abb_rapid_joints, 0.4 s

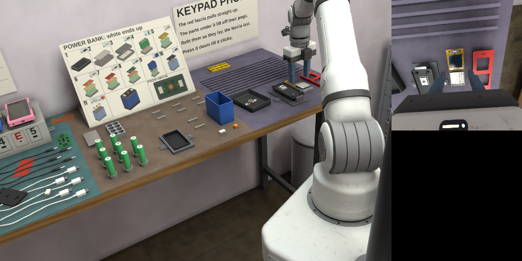R joints 50 39 86 0 54 -30, 448 -468 38, 0 -1 -100, -33 -94 1, 54. Torso joints 409. Base. Camera -193 666 648, 62 -57 -53, -73 -68 -12
MoveAbsJ [50.2,39.4,85.9,-0.5,54.4,-30.4], vmax, fine, tool0;
g_MoveTo 54.2;
Set_torso [409.1];
Set_base [0.0,0.0,0.0];

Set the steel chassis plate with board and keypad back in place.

MoveAbsJ [50.1,41.2,86.7,-0.5,51.8,-30.3], vmax, fine, tool0;
